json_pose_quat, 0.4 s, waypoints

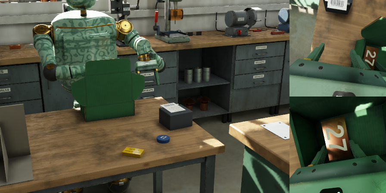R 511 47 34, 41 -1 -91, -3 -100 0, 70. L 551 233 135, 45 2 -89, -3 -100 -3, 80. Base. Camera 2154 -379 644, -89 32 -32, 35 94 -2
{"right": {"position": [0.511, 0.047, 0.034], "rotation": [0.003, 0.978, -0.014, 0.209], "gripper": 0.070}, "left": {"position": [0.551, 0.233, 0.135], "rotation": [0.012, -0.973, 0.016, -0.229], "gripper": 0.080}, "base": [0.000, 0.000, 0.000]}

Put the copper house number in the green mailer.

{"right": {"position": [0.512, 0.045, 0.019], "rotation": [0.000, 0.978, -0.015, 0.206], "gripper": 0.082}, "left": {"position": [0.550, 0.233, 0.135]}}
